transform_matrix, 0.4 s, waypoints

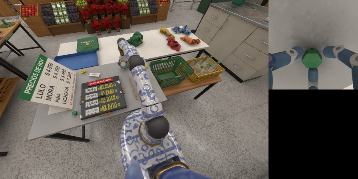R 706 9 26, 1 -1 -100, 95 31 0, 38, tips 0 -27 147, 23 14 146, -23 13 147. Base. Camera 7 130 669, 52 -17 -84, -30 -95 0
matrix: -0.309 0.951 0.008 0.706 0.951 0.310 -0.014 0.009 -0.016 0.004 -1.000 0.026; gripper: 0.038; thumb: 0.000 -0.027 0.147; index: 0.023 0.014 0.146; middle: -0.023 0.013 0.147
base: 0.000 0.000 0.000

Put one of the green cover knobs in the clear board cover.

matrix: -0.309 0.951 0.009 0.706 0.951 0.309 -0.014 0.009 -0.016 0.004 -1.000 0.026; gripper: 0.023; thumb: 0.000 -0.018 0.147; index: 0.018 0.011 0.146; middle: -0.018 0.010 0.147
